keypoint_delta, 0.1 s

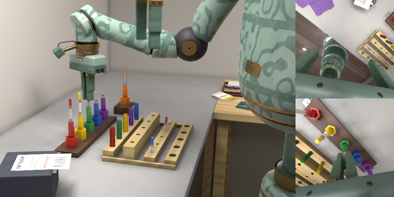R -165 314 1118, 0 100 0, -71 0 70, 7. L 1 100 768, 0 100 0, -21 0 98, 110. Base. Camera 1238, 0 28 96, 100 -2 0

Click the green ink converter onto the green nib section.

R500495499496501506506501496 L501500500500499499500500499 B500500500
